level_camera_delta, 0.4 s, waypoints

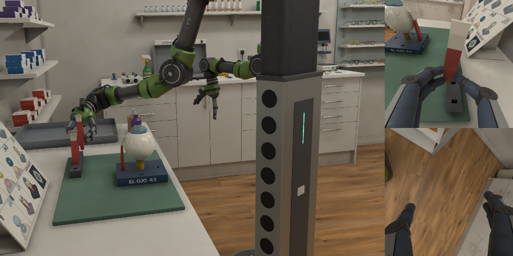R 59 389 2045, -29 91 31, -62 -42 66, 126, tips 0 -75 146, 12 74 147, -12 74 147. L -403 349 1360, 15 48 -86, -98 -1 -18, 14, tips 0 16 146, 12 -17 147, -12 -14 146. Base. Camera 448, -1 23 97, 100 2 0

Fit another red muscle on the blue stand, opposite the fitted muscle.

R501500500500500500500i500500500m500500500 L573468562502552506486t500496498i500504499m500501500 B500500500
